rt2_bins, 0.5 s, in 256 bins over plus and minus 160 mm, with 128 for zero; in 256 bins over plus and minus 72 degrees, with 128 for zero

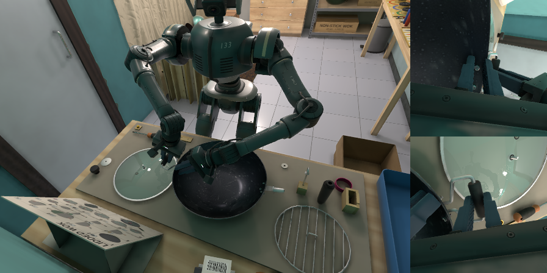R 526 -50 110, -1 -35 -94, 1 -94 35, 17. L 549 19 95, 28 -85 -45, -4 -48 88, 15. Base. Camera 951 367 748, -63 -35 -69, -39 91 -10

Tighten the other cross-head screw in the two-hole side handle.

0 128 128 128 128 128 128 255 128 129 127 136 181 159 220 128 128 128
